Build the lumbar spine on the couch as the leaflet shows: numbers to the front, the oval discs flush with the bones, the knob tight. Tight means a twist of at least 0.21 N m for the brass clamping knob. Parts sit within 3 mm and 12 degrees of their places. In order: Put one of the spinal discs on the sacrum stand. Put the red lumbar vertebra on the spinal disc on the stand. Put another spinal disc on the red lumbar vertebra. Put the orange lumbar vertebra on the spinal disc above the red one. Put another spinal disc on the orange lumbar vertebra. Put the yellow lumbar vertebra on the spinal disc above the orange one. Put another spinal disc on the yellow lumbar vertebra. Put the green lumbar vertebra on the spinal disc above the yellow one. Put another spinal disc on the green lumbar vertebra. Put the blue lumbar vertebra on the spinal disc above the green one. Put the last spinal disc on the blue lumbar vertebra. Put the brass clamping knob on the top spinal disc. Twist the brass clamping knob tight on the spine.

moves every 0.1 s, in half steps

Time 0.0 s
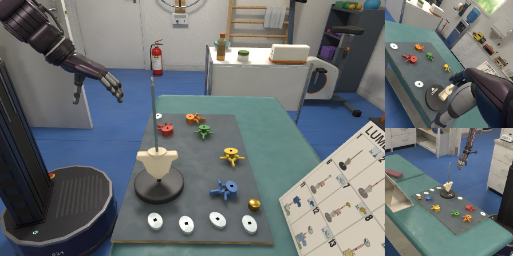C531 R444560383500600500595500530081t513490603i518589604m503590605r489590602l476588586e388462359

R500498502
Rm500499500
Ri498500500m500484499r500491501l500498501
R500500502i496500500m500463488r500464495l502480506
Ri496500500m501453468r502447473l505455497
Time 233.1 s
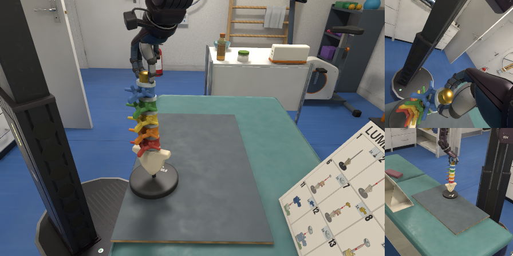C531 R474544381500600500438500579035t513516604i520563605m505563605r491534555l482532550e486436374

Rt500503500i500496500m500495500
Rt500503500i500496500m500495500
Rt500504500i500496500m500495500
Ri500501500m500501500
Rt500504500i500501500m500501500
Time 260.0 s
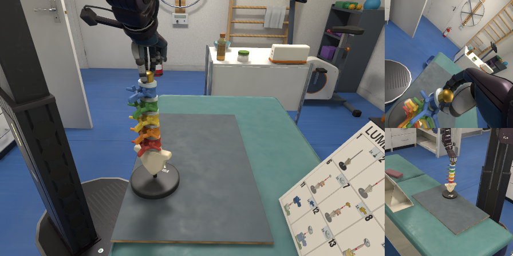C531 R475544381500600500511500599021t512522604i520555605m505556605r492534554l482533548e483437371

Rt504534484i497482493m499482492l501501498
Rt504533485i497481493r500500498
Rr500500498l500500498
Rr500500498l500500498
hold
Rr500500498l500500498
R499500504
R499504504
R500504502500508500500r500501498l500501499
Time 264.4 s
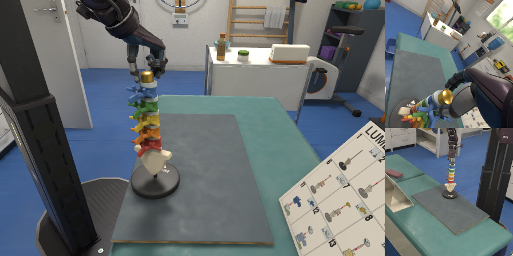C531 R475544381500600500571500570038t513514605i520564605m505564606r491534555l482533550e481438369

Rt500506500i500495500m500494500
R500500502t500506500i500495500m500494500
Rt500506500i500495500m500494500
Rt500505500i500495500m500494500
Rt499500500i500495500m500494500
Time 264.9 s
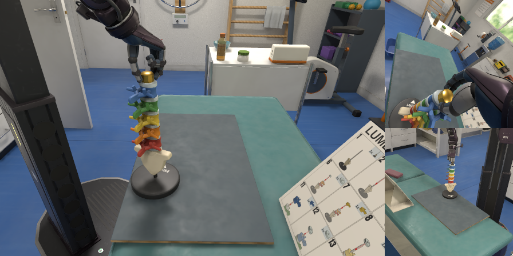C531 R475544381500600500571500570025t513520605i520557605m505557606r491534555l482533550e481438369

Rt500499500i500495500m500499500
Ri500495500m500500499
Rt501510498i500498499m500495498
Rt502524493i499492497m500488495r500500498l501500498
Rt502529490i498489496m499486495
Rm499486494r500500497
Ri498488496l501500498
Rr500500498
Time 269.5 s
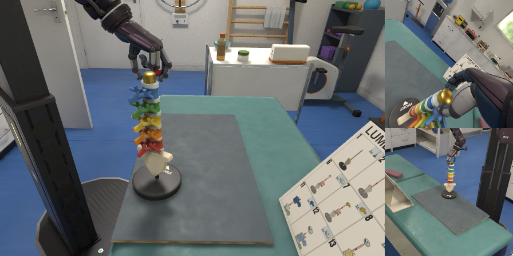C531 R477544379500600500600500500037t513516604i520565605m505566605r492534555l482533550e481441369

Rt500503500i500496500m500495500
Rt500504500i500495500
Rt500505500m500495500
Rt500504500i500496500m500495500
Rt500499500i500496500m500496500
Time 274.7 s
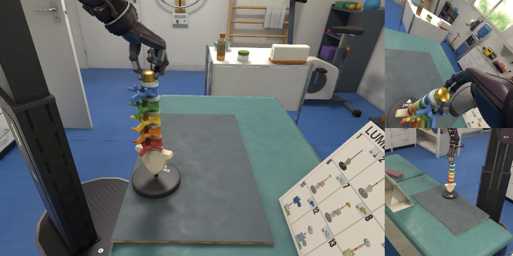C531 R477543380500600500584500554021t514520604i522557606m504550605r491536547l482535543e481438369

Rt499487499i500513499m500517500r500499503l500500502
R499498504t499491500i498510499m501516501l500499503
Rt499495500i498506499r500498506l501498505
R499498504i498500500r500500503l500499503
R499492504t500498500i499502500m501504500r500501503l500500503e494490497
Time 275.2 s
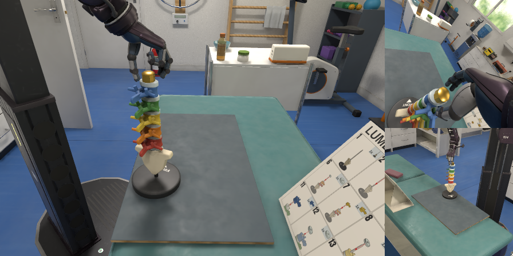C531 R477543379500600500584500554045t513510604i521568605m505568606r491534552l482533547e481438369

R499478504r500500502l500500501e489474496
R491464502500494500500r500500502l501499502
R479456502500482500500l501500501
R465462502500472500500r500499501l500500501
R459478503500466500500l500500501
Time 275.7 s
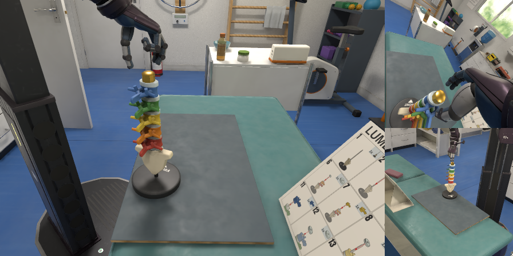C531 R473535379500600500578500563050t513508604i520570605m505571605r491535554l482533549e479430369

R455490502500462500500
R455494502500460500500r500500501
R453494502500460502500
R453494503500460502500
R455492504500462500500
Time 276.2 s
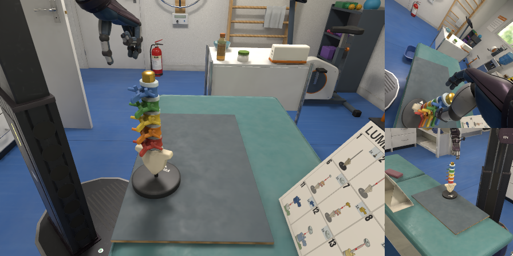C531 R462533379500600499552501586050t513508604i520570605m505571605r491534556l482533550e480431370

R455492504502464500500
R463494503502470502500
R475496502500478502500
R485498503500488500500
R493500503500494500500
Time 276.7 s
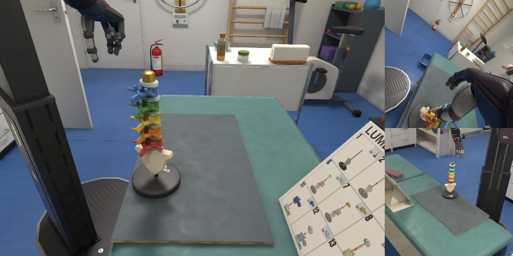C531 R453532379500600500530500595050t513508604i520570605m505571605r491534556l482533550e481432370

hold
hold
hold
hold
hold
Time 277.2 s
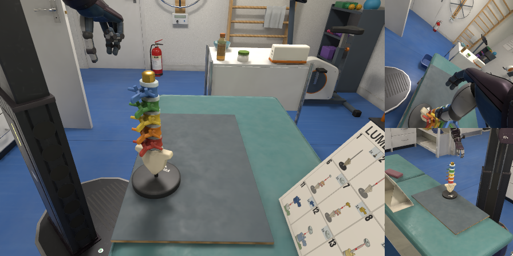C531 R453532379500600500529500596050t513508604i520570605m505571605r491534556l482533550e481432370

hold
hold
hold
hold
hold
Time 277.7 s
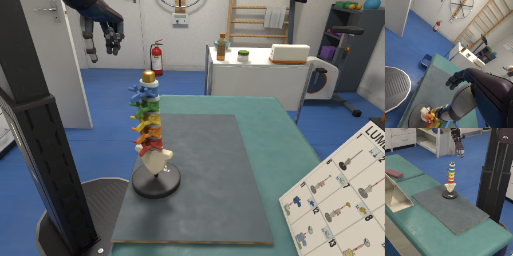C531 R453532379500600500529500596050t513508604i520570605m505571605r491534556l482533550e481432370

done
